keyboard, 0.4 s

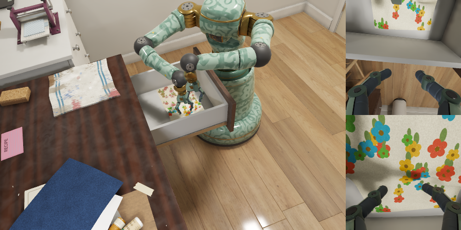R -43 947 834, 6 98 -17, 94 0 33, 40, tips 0 -24 96, 0 27 97. L 5 800 750, 7 98 -17, 93 0 37, 27, tips 0 19 97, 0 -19 97. Camera 1528, -8 76 65, 99 10 0

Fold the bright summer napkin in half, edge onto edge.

R> a15 r19 w46 k2 l1 x11 thumb 0 -4 2 index 0 6 2 L> a18 f66 w12 e2
